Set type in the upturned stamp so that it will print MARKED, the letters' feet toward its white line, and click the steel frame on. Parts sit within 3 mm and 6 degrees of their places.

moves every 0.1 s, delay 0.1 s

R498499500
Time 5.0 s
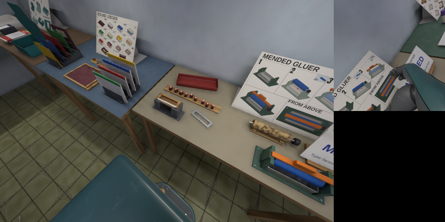C553 R637571288495539592597523496096t515488623i521606624m504606625r487607622l472604602e596606190

B499504501
B496514505
B493528510
B489542516
B486553520
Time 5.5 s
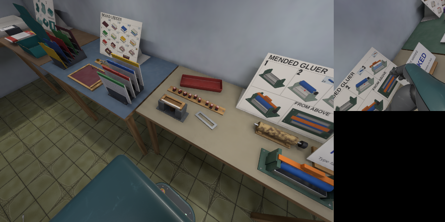C553 R636571289495539592597523496096t515488623i521606624m504606625r487607622l472604602e595606191

B484559522
B483561522
B484560522
B485556521
B488548518
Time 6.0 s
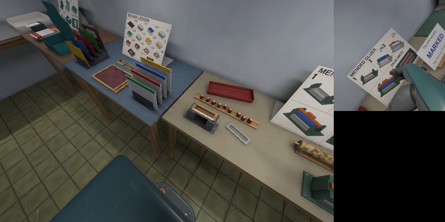C553 R637570288495539592597523496096t515488623i521606624m504606625r487607622l472604602e596606190

B490536513
B494522508
B498509503
hold
hold
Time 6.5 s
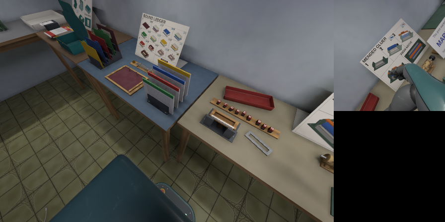C553 R638571288495539592597523496096t515488623i521606624m504606625r487607622l472604602e596606190

hold
hold
hold
hold
hold
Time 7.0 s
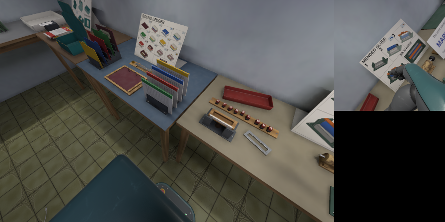C553 R637570288495539592597523496096t515488623i521606624m504606625r487607622l472604602e596606190

hold
Rm500498500
Ri498500500m500481499r500489501l500498501
Ri496500500m500456485r500458494l502476507
Ri495500500m502444462r502436467l506446496
Ri496500500m502457456r503447447l507438468
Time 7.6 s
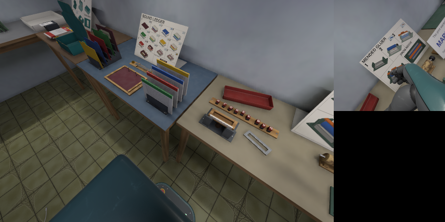C553 R637570288495539592597523496081t515488623i518606624m504563611r488565615l474579609e596606190

Rm502480467r502475452l504460454
Rl502486464
Rm500498493r500500493
R498499500i500497501m500500495r500500498l501501493
R493499507497499498500t500506501i500489501
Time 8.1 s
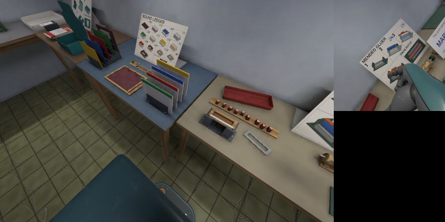C553 R637570288495539592597523496071t515488623i515605624m506543576r490540567l479538563e596606190

R484498519493498495500t500511501i500484501
R473499533487496493500t500512501i500486500r500500499
R464500545483494491500t500513500i500488500
R460502551480493490500t500513500i500493500
R458505553479492489500t500507500i500491500
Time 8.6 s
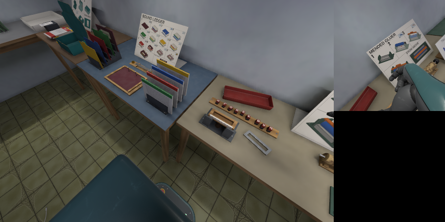C553 R624572305494560580599510499044t515505624i516584625m506544574r490540566l479539559e604599208

R458508552479492490500t501523499i502476497m500500498r500501498l500500498
R459512552480491491500t500503500i499500500m500500501r500501500l500500501
R460517551480490491500m500500501r500500501l500500501
R460522550479490492500r500500501e490484555
R462528548479489492500i500505500
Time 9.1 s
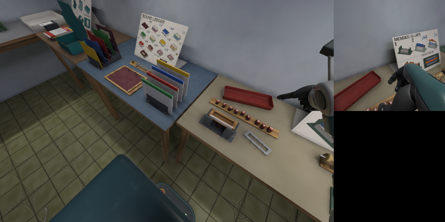C553 R604580331496586551599496514035t515512624i515581625m506543574r490540566l478539560e603590240

R465533545479489493500
R468541541480489494500
R471546537480488495500
R476547531481488496500
R481546524483489497500e481499523
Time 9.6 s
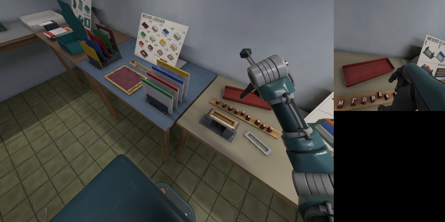C553 R589602350498599516593496536037t515511624i515583625m506544575r490540566l478539560e592587260

R486540517487492498500e485499517
R491531511490493498500
R494519506494496499500
R497509502
hold
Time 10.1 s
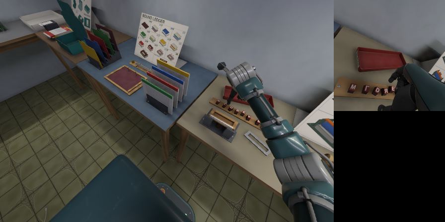C553 R585616355500600499589500546037t515511624i515583625m506544575r490540566l478539560e587587265

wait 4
R498499500
hold
hold
R499500500500499500500t500502500i500499500
R501507501t500506500i500495500
R504515502
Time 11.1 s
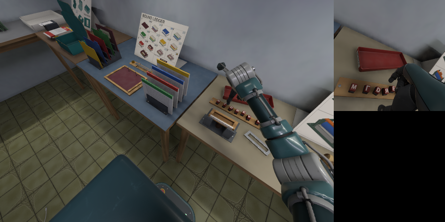C553 R585616355500600500589500546036t515512624i515582625m506544575r490540566l478539560e587588265

R507522503500499500500t500505500i500495500
R509525504t500504500i500495500
R508526504i500495500
R505523503t500503500i500496500
R501518501t500504500i500496500
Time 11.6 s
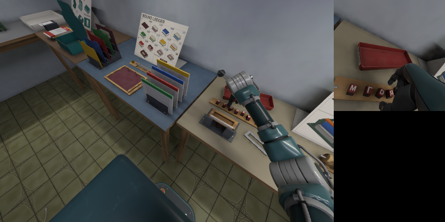C553 R589629357500600500588500547024t515519624i515574625m506543575r490540566l478539560e585592264

R500514500i500496500
R499508500t500504500i500496500
R499504500t500504500i500496500
Rt500504500i500496500
Rt499504500i499496500
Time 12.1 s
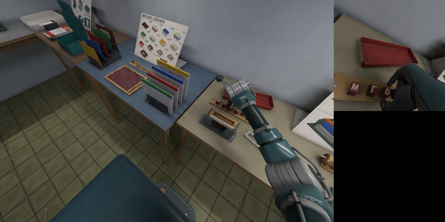C553 R590633357500600500588500547017t515524624i516569625m506543574r490540566l478539560e584593263

Rt499504500i499496500
Rt500504500i500496500
Rt500504500i500495500
R499497499t500504500i500495500
R499486499499498500500t500504500i500495500
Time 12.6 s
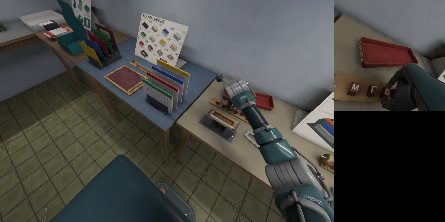C553 R590633357500600500588500547008t515530624i515563626m506543574r490540566l478539560e585593263

R499474500496495500500t500501500i500498500e505484507
R498469502487485499500t501506498i501493498m500500499r500500499l501500499e504472515
R498472504477475499500t501513496i502487496m500500497r500500497l501500497
R497476504473468501500t502518494i503483494
R496478503473466502500m500500497r500500497
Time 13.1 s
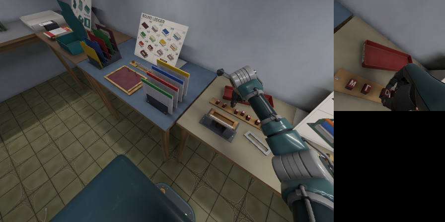C553 R590621357503597478574513566005t515532624i515561625m506544573r490540564l479539558e585580271

R495480500475465503500t502518495i503483494m500500497r500500497l501500498
R493482499477464504500m500500497l501500498e486468521
R491484498478463506500m500500497r500500497l500500498e487463517
R490485497479463507500m500500497r500500497l500500498e484461518
R489486495481462508500e484466515
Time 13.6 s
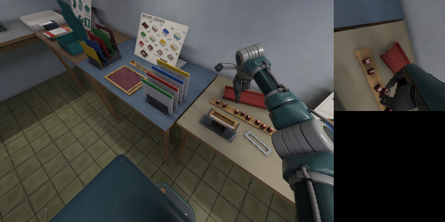C553 R587612356522581446520550584005t515533624i516560626m506544569r490540560l479540555e578562281

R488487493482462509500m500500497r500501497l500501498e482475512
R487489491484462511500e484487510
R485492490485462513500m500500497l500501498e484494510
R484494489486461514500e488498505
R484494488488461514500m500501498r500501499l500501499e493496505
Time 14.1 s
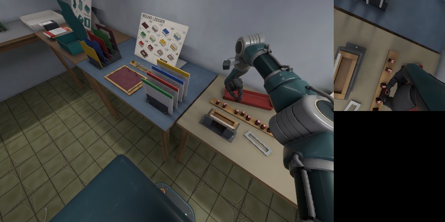C553 R582606352546571447458570557005t515533624i516561626m506544565r490541557l478541552e572555285

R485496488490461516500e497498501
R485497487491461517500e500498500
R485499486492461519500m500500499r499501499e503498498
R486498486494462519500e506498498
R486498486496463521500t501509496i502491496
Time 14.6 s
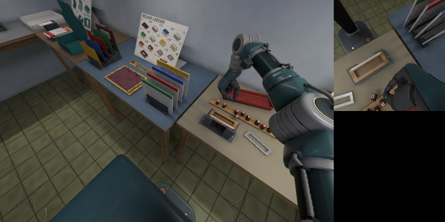C553 R574605347553581475415553494000t516541622i517551623m506545563r490542556l478542551e574554284

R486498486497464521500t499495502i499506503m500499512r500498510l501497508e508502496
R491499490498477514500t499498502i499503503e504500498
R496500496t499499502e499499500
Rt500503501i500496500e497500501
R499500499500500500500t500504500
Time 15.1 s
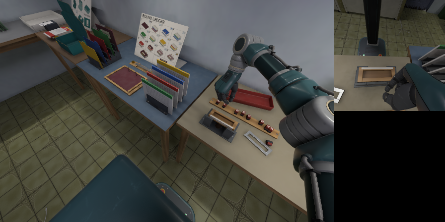C553 R570605344542590489414535463000t515539624i516554626m506544574r490540566l479539559e577554282

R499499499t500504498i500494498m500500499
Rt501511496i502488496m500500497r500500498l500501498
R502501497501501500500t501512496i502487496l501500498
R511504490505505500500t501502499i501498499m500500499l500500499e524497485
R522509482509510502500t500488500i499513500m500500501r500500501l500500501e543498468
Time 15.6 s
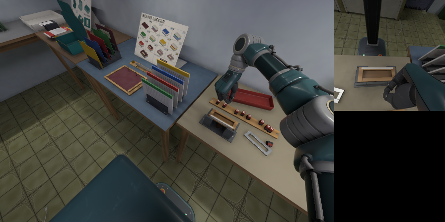C553 R571606343541590490414535464000t515541624i517551626m506544572r490540564l479539558e581553279

R534513473514515503500t500480500i498524501m500500502r500500502
R539516468516518505500t500482500i498524500m500500502l500500502
R543517465518519506500i499513499
R544517466518520507500
R544517466518520508500
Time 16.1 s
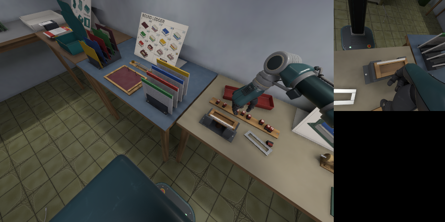C553 R589613330534594503406534500022t515522624i515574626m506544574r490540566l478539560e608559248

R544518466517520509500i500499500
R544518466517519510500
R543518467517518511500
R542517468516517511500
R538516471513515510500
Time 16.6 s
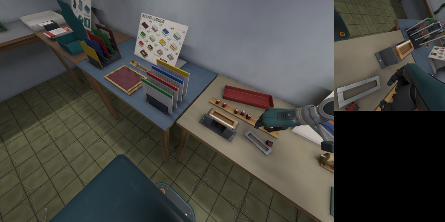C553 R614623313520595525410508542023t515521624i515573625m506544574r490540566l478539560e616570214

R529512478507509506500e498506471
R518508486
R508503494
hold
hold
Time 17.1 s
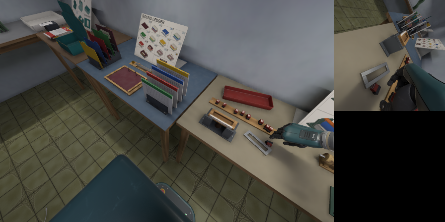C553 R623627306517594529413500550023t515521624i515573625m506544574r490540566l478539560e615572206

R496507501507500496500
R493514503513499493500
R492519502514499492500
R493519501511500494500
R496518501506500496500
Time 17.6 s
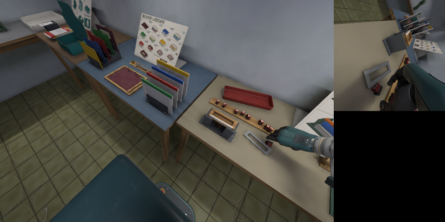C553 R622633308525587543413500549023t515521624i515573625m506544574r490540566l478539560e613577199

R498515501
R498508500
hold
hold
hold
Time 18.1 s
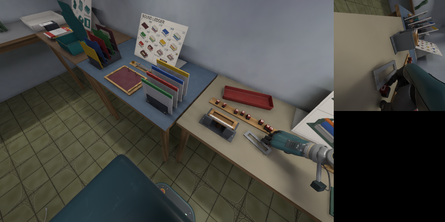C553 R621638308526585546413500549023t515521624i515573625m506544574r490540566l478539560e613579199

Rt500502500i500498500
Rt500505500i500495500
hold
Rt500504500i500495500
Rt500503500i500495500
Rt500503500i500495500
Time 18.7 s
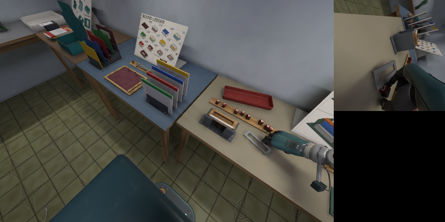C553 R621638308526585546413500549014t515526624i515567625m506544574r490540566l478539560e613579199

Rt500503500i500495500
Rt500504500i500495500
Rt500502500i500497499
Rt500508498i501491497m500500498r500500498l501501498
R499500500t501515496i502485495m500500497r500500497
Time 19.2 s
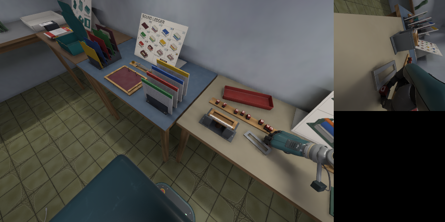C553 R621638308526585546413500549011t515527625i515563625m506544574r490540566l478539560e613579199

Rt502517495i503484495l501501497
R498497500t502518495i503484495m500500497r500500497l501500497
R498487500500501501500m500500497r500500497
R499477500500503502500i502484494m500500497l500500498
R500478501497511507500m500500497r500500497l500500498e503488498
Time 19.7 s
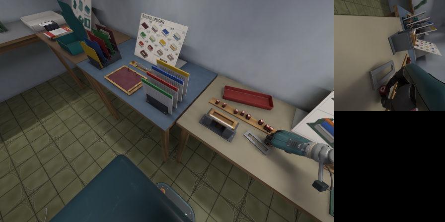C553 R621633308526585546414499551009t515529624i516562625m506544569r490540561l479540555e613577198

R500485501495519513500e503489499
R501492501494523516500m500500497r500501497l500501498
R501494499494524516500
R502496498495525517500m500500497r500501498l500501498
R502497497496525517500
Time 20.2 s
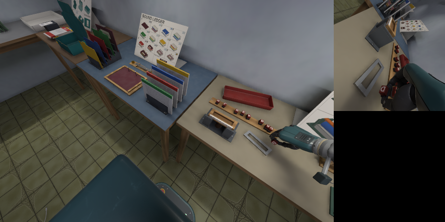C553 R622629307514595527446484583009t515529624i515562625m507544565r490541558l478541552e614573197

R503499497496524517500m500501497r500501498l500501498
R503499498497524517500
R503501498498524518500
R503501497498524518500r499502499e500495494
R503502496499524518500
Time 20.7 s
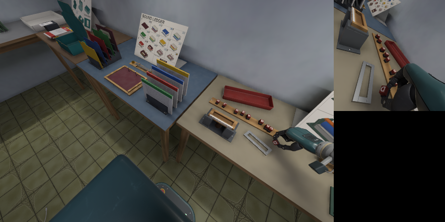C553 R624630305493598521491479597010t515529624i515562625m507545563r490543556l478542551e614571194

R503501497500524518500
R502502496500524519500
R503502496500523519500
R503502496501523519500
R503502496502523519500
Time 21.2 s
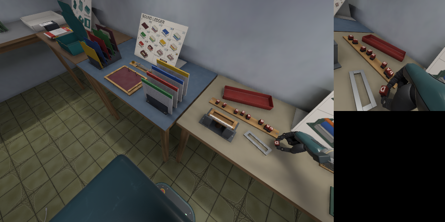C553 R625631304473592528534482592010t515529624i515562625m507545563r489543556l478542551e613570191

R502503495502523519500
R502503494503523520500
R502503494504523520500e499496493
R503504493504522519500
R506506490503515513500
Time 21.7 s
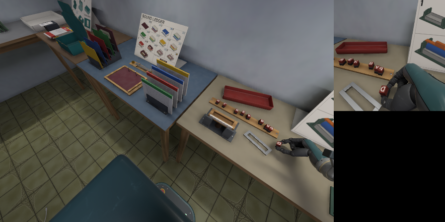C553 R627632302457576549573498568010t515529624i515562625m507545563r489543556l478542551e613568186

R508509487501508507500
R506506490
hold
hold
R498499501
hold
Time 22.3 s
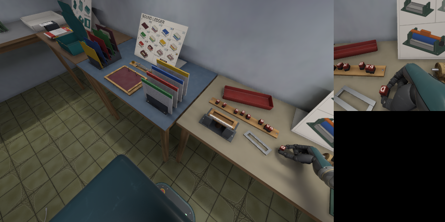C553 R630634298456574551576500565010t515529624i515562625m507545563r489543556l478542551e612569184

hold
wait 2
R496499500
hold
hold
R497499501
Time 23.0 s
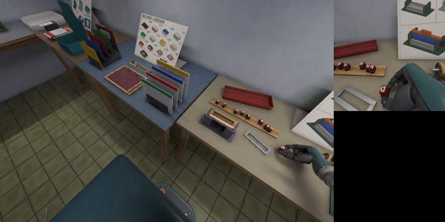C553 R629635298456574551576500565010t515529624i515562625m507545563r489543556l478542551e612569184

hold
hold
R498503500502500501500
R498507500503500502500
R498509499502500502500
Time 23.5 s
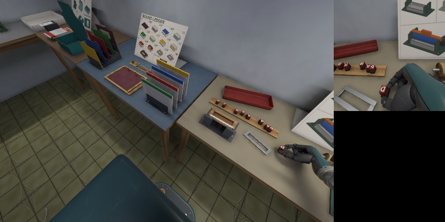C553 R629636299455573552576500565010t515529624i515562625m507545563r489543556l478542551e612570184

R498506500
R498504500
hold
R498500500
hold
